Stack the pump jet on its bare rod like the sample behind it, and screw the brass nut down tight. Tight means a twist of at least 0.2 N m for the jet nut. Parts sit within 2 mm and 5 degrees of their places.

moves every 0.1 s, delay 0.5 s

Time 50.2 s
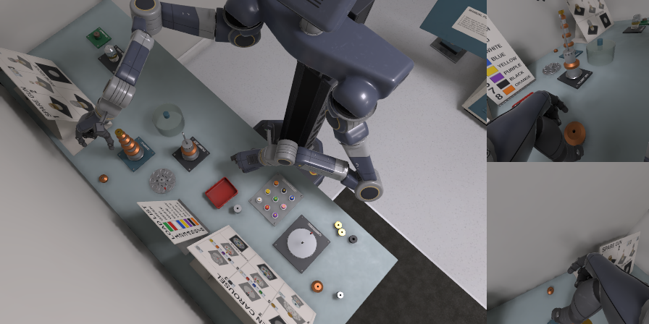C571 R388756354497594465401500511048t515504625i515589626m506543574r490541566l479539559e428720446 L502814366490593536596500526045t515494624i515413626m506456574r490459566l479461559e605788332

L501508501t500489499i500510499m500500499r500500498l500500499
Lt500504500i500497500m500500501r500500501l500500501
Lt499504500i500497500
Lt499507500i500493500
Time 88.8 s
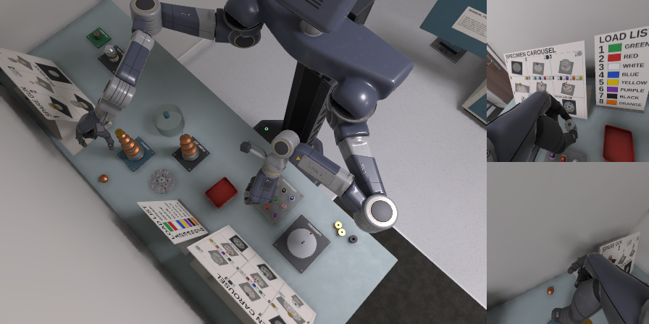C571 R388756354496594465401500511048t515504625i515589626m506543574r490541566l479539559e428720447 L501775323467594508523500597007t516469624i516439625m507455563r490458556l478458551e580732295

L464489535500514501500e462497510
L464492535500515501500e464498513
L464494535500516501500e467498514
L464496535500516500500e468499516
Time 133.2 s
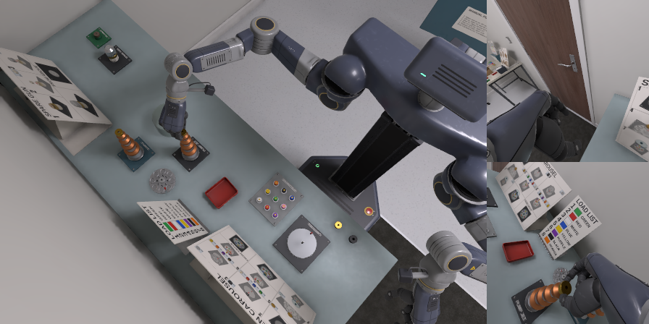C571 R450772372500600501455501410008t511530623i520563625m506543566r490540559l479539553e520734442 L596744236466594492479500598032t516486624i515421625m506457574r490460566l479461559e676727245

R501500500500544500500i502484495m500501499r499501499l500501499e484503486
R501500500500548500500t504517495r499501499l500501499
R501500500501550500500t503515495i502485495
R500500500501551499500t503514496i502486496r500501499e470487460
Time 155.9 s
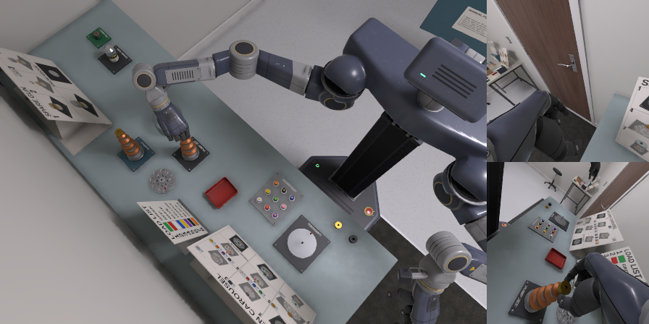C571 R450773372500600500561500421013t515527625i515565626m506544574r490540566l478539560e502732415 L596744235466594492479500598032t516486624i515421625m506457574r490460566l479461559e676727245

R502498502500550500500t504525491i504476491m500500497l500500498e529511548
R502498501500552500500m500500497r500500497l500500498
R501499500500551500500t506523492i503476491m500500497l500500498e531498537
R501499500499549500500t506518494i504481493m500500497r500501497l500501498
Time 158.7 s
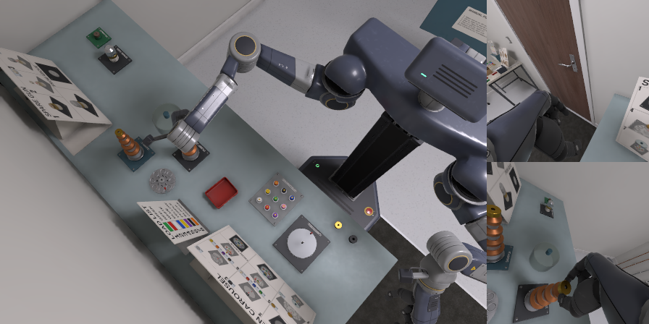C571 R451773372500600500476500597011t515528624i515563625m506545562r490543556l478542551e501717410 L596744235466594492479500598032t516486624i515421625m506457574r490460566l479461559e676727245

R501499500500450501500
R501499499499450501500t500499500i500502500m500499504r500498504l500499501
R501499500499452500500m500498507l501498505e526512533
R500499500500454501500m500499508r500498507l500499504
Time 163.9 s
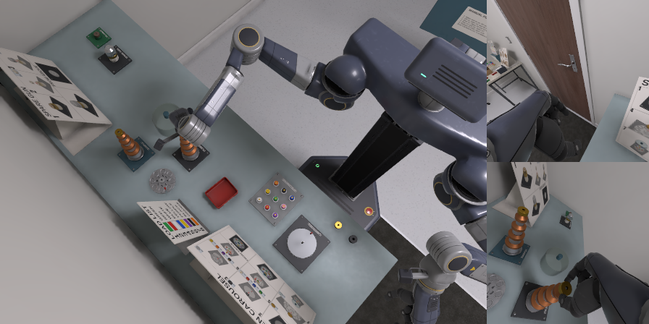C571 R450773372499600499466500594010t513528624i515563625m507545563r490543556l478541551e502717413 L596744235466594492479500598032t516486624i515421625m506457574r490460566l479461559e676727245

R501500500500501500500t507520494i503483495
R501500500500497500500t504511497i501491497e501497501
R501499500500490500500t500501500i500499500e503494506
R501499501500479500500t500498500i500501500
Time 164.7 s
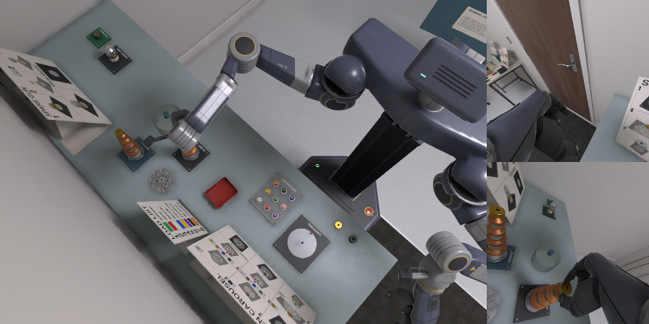C571 R450773372500600500469500595011t514529624i515564625m507545563r490543556l478541551e502717411 L596744235466594492479500598032t516486624i515421625m506457574r490460566l479461559e676727245

R501499500500452501500m500498507r500499503l500499503
R501499499500452501500t501499500i500502500m500499507r500499506l501499505e526510535
R501499500499453500500m499500506r500499505l500499503
R501498501499454500500r500500504l500500503e520514523
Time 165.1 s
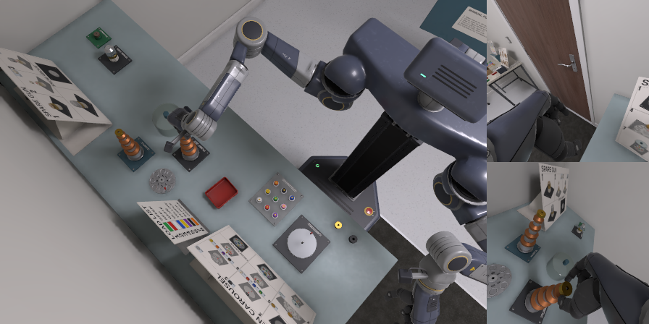C571 R450773372500600500419500558017t514524624i515568625m507544563r490543556l478541551e509715426 L596744235466594493479500598032t516486624i515421625m506457574r490460566l479461559e676727245

R500498501499457501500r500500502l500500502
R500499500498461500500r500500502e506521508
R500500500494473496500
R500500501491487491500l501500501
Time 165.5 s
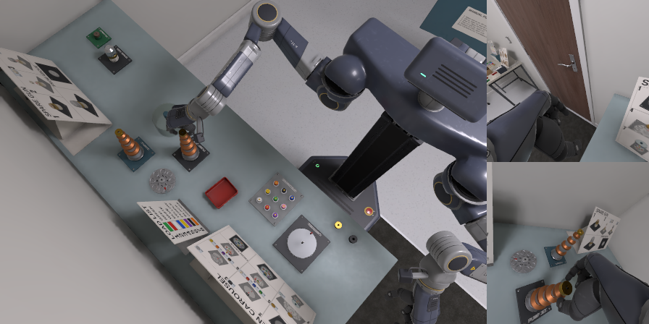C571 R450773372500600501401501489020t515521624i515571625m507543572r490541563l478540556e520719441 L596744235466594493479500598032t516486624i515421625m506457574r490460566l479461559e676727245

R501501501490493488500r500500501
R501501501489494488500
R501502501489494488500l500499501
R501502500489494488500
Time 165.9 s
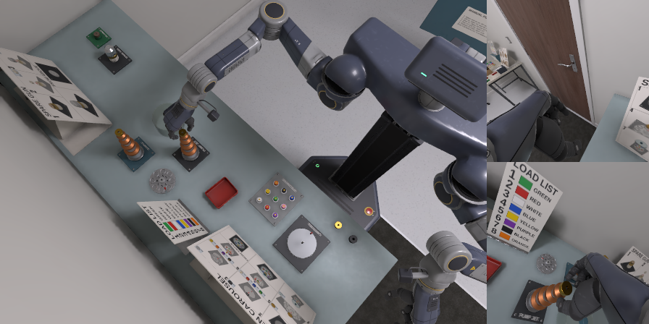C571 R450773372503600497422501438021t515521624i515572625m506543574r490540565l478540558e523727445 L596744236466594492479500598032t516486624i515421625m506457574r490460566l479461559e676727245

R501502500490494488500e489510488
R501502500490495488500
R501502500490495488500
R501502500490494488500
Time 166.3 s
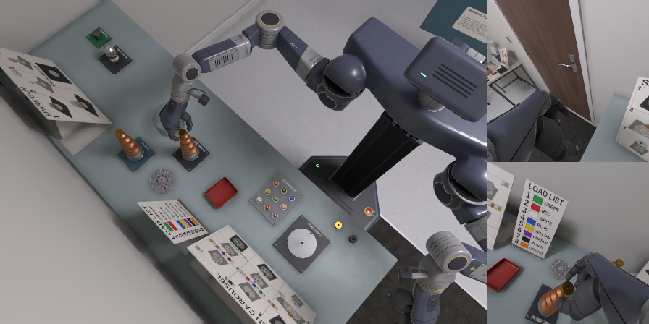C571 R451774371522596483429504430021t515521624i515572625m506543574r490540566l479539559e521735443 L596744235466594492479500598032t516486624i515421625m506457574r490460566l479461559e676727245

R501502501489494488500
R501503500489494488500
R501503500490494488500
R501503500491494487500
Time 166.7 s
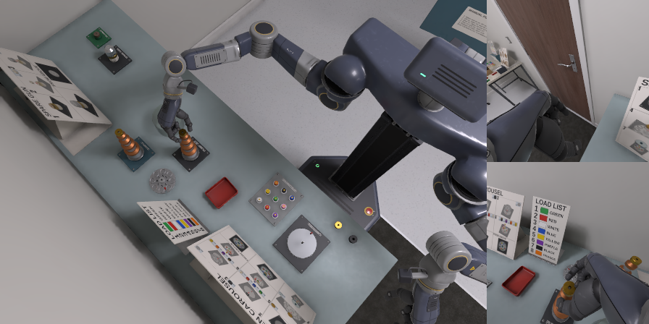C571 R452775371541586471436505423021t515521624i515572625m506543574r490540566l479539560e516741437 L596744235466594492479500598032t516486624i515421625m506457574r490460566l479461559e676727245

R502504499490494487500m500501502
R503503498490495489500
R503501499494497493500
R503500499
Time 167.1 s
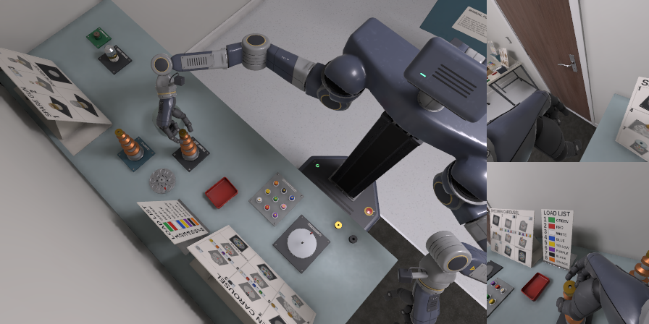C571 R452775370559571462444502417021t515521624i515572625m506543573r490540566l479539560e510744428 L596744236466594492479500598032t516486624i515421625m506457574r490460566l479461559e676727245

Rm500500502
hold
Rt501503500i500498500
Rt501504500i500496500m500500501
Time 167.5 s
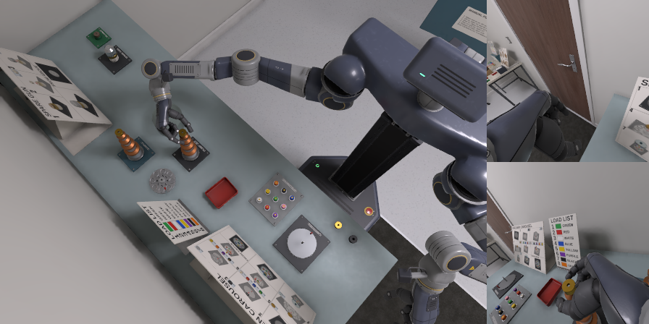C571 R452776370572555458450499413021t515521624i515572625m506544573r490540566l479539560e503745415 L595744236467594492479500598032t516486624i515421625m506457574r490460566l479461559e676727245

Rt500504500
Rt500503500i500496500
Rt500503500i500496500
Rt500503500i500496500m500500501
Rt500503500i500496500
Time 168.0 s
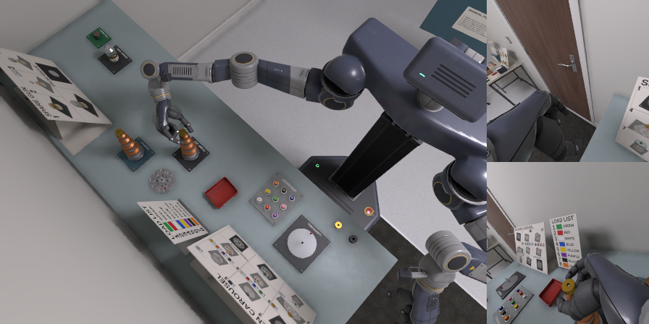C571 R452776370573554458450499413020t515523624i515571625m506544574r490540566l479539560e503745414 L596744236466594492479500598032t516486624i515421625m506457574r490460566l479461559e676727245

Rt500503500i500496500
Rt500503500i500496500
Rt500503500i500495500
Rt499503500i500495500
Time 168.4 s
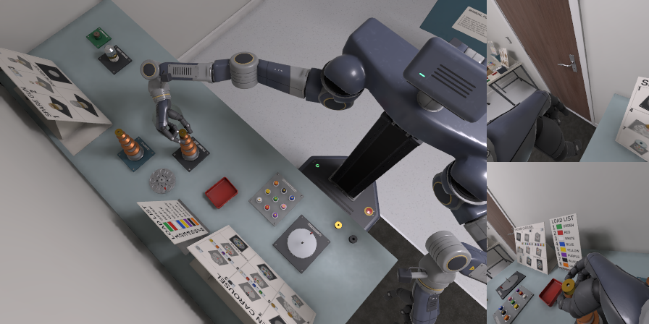C571 R452776370573554458450500413013t515527624i516566625m506544573r490540566l479539560e503745414 L596744236466594492479500598032t516486624i515421625m506457574r490460566l479461559e676727245

Rt499504500i500495500
Rt500499500i501495500
Ri501495500
Rt500506498i501495498
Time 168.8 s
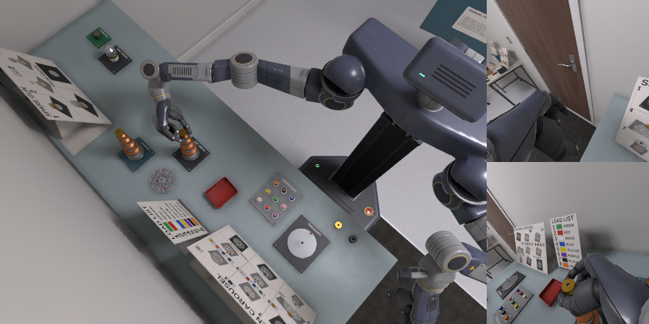C571 R452776370573554458450500413008t515530624i516562625m506544573r490540566l479539560e503745414 L596744236466594492479500598032t516486624i515421625m506457574r490460566l479461559e676727245

Rt502523493i504480491m500500499r500500498l500501498
Rt504537484i507467480m500500497r500500497l501500497
Rt505541479i508465477m500500497l501501497
Rm500500497r500500497l501501497
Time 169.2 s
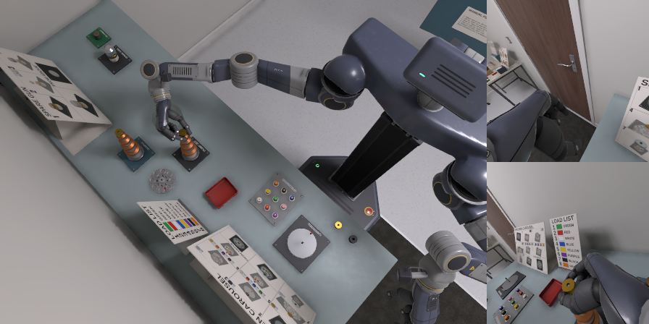C571 R452776370573554458450500413005t515530624i516557626m506544573r490540566l479539560e503745414 L596744236466594492479500598032t516486624i515421625m506457574r490460566l479461559e676727245

R502497502500506501500t502538479i506472481m500500498r500500497
R502496503500513501500t501536480i506474483m500500498l500500498e520510540
R502495503501517500500r500500497l500500498e526511542
R501495503501519500500e529513537
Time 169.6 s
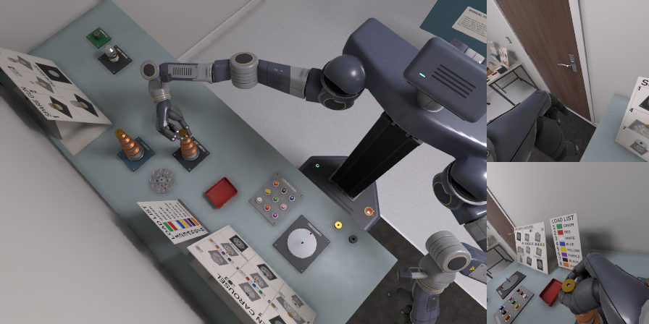C571 R453777370573554458451500413000t518535624i517550623m506545570r490540564l479539557e503745414 L596744235466594492479500598032t516486624i515421625m506457574r490460566l479461559e676727245

R501496502500520501500i506473482m501498500r500501497l500501498e530514533
R501496502500521501500
R501496502500521501500
R501496503500520501500m500498500r500501498l500501498
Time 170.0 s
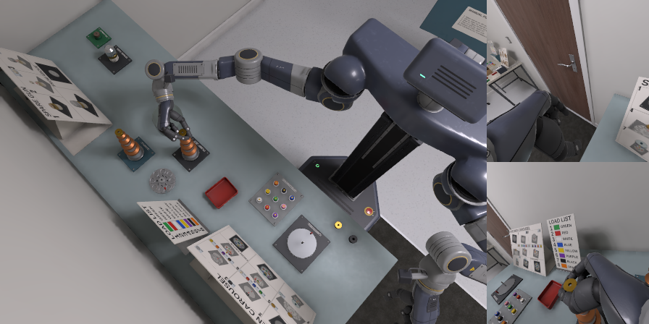C571 R453777369568554450441500419000t518537622i518548622m506548566r490540561l479540555e511750427 L596744235466594493479500598032t516486624i515421625m506457574r490460566l479461559e676727245

R501496503500520501500
R501496503500521501500e527504519
R501496503500521501500m500498500r499501499
R501496503500521501500
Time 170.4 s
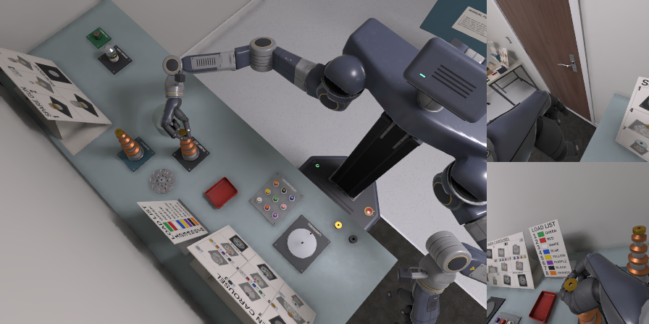C571 R453777368551554433420501439000t517538622i518548622m506548564r490541558l479541553e523756439 L596744235466594492479500598032t516486624i515421625m506457574r490460566l479461559e676727245

R501496503500516501500
R502496503500508501500
hold
R501496503500502501500
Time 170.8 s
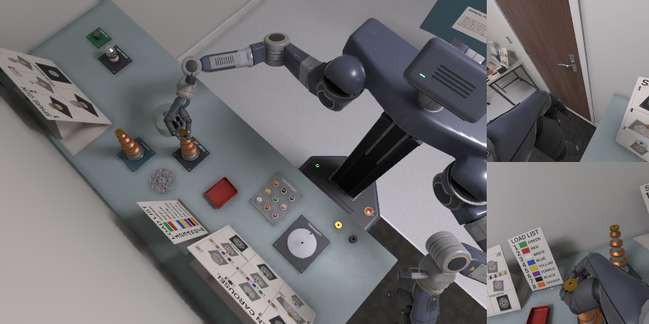C571 R452777368530554422406501465000t516538622i518549622m506548564r490542556l478542551e534759447 L596744235466594493479500598032t516486624i515421625m506457574r490460566l479461559e676727245

hold
Rt502519493i503485493m500499500
Rt501500500i500499500m500500501
Rt500499500i500501500
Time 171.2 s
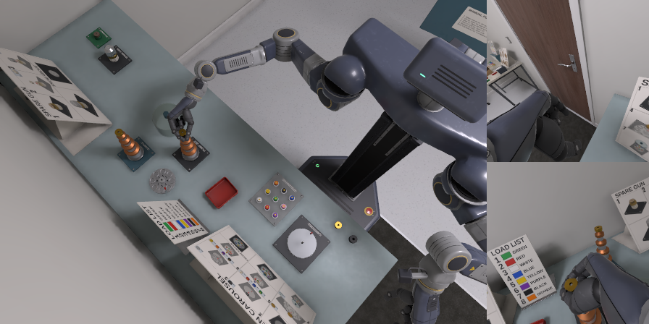C571 R451777368516554418402500481000t516538622i518549622m506548563r490543556l478542551e539759449 L596744235466594492479500598032t516486624i515421625m506457574r490460566l479461559e676727245

Rt500498500i500501500
Rt500497500i500501499
Rt500495500i500505500m500498502r500499502l500499501
Rt500494501i499509501m500499503r501497503l501497503
Rt499496502i498512502m500498505r500498506l501498505
Rm500498507r500499504
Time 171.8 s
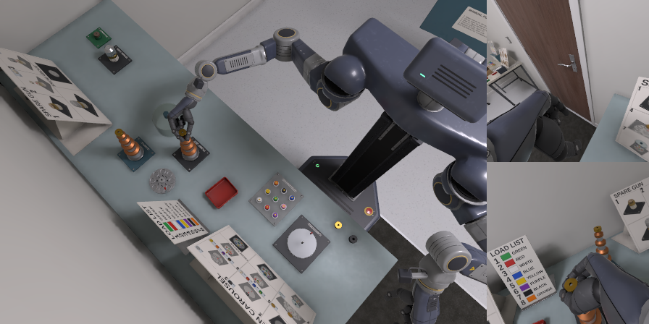C571 R451776368516554417402500482000t516535623i517553623m506548564r490543556l478542551e539759449 L596744235466594492479500598032t516486624i515421625m506457574r490460566l479461559e676727245

Rt499499501i499504501m500497505r500500503l500500503
R502499500500496500500m500499504r500500502l500500503
R502499499500488500500m500499504r500500502
R501500498500482500500m500500504r500500502
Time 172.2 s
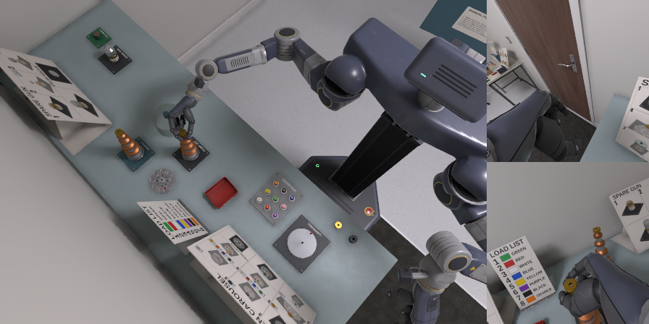C571 R451776369515554417402500482008t516530623i517559624m506546566r490540558l478540553e539758450 L596744236466594492479500598032t516486624i515421625m506457574r490460566l479461559e676727245

R501500497500481500500r500500502l500500502
R502499497500480500500m500501504r500500502e474491485
R503499497500480500500r500500502
R503498497500480501500m499501504
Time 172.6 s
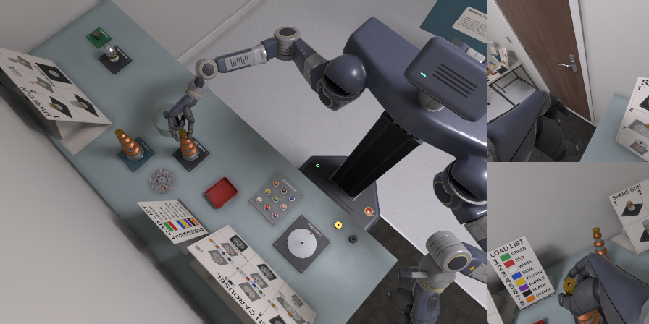C571 R451776369519555418402500478011t515529624i515566625m506544572r490540563l479539557e537759448 L596744236466594492479500598032t516486624i515421625m506457574r490460566l479461559e676727245

R504498497500480501500
R504498497500480500500
R503499496500480500500
R503499495500480500500m500501503
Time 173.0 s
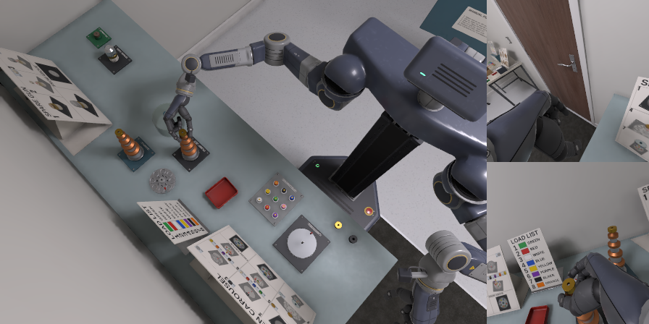C571 R452776370541554427413500451011t515529624i515566625m507543574r490540565l478539559e526756441 L596744236466594492479500598032t516486624i515421625m506457574r490460566l479461559e676727245

R504499496501480501500
R505498496501484501500
hold
hold
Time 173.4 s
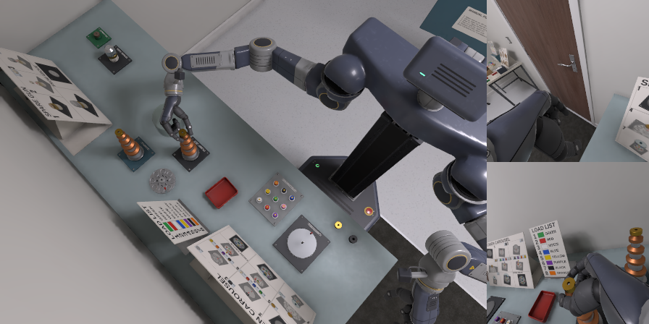C571 R452776371560554442431500428011t515529624i515566625m506543574r490540566l478539559e513751430 L596744236466594492479500598032t516486624i515421625m506457574r490460566l479461559e676727245

R506498499500499500500
Rm501500503
hold
Rt500505500i500495500m500500501
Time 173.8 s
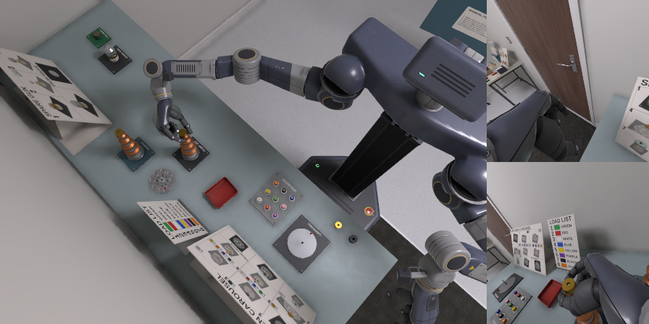C571 R452776370572555458449500414011t515529624i515566625m506543574r490540566l478539559e504745416 L595744235467594492479500598032t516486624i515421625m506457574r490460566l479461559e676727245

Rm499500500
Rt500505500i500495500
Rt500505500i500495500
Rt500499500i500495500m500499501
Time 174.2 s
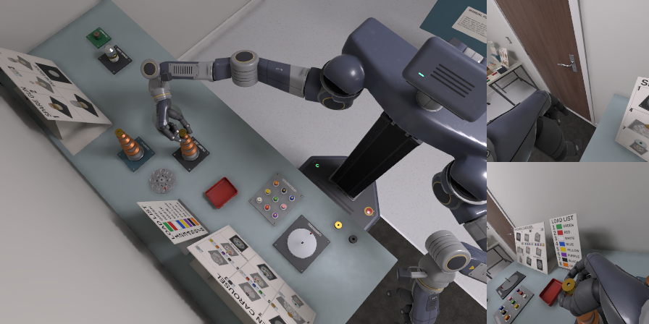C571 R452776370573554458450500413011t515529624i515566625m507544574r490540566l478539559e504745416 L595744236467594492479500598032t516486624i515421625m506457574r490460566l479461559e676727245

Rt500499500i501495500
Ri501494500
Rt501511497i501492497
R505498499t503528490i504477489m500499499r500500498l501500498
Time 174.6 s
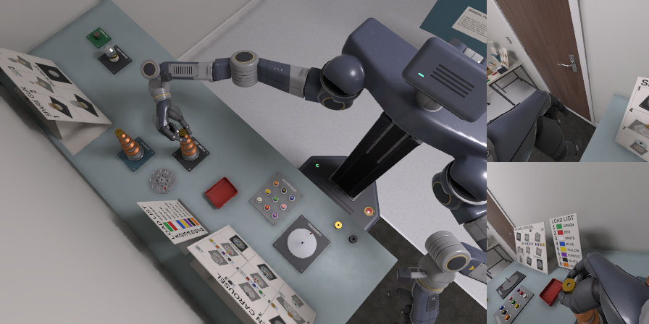C571 R453776370573554458450500413005t515532625i516560626m506545573r490540566l478539559e504745416 L596744236467594492479500598032t516486624i515421625m506457574r490460566l479461559e676727245

Rt505540480i507465478m500500497r500500497
R505498500500504501500t506542477i508465477l501500497
R504497500500512501500i506469480m500500497r500500497e519511535
R503497501500518501500t505539479m501500498r500500497l501500497e526513543
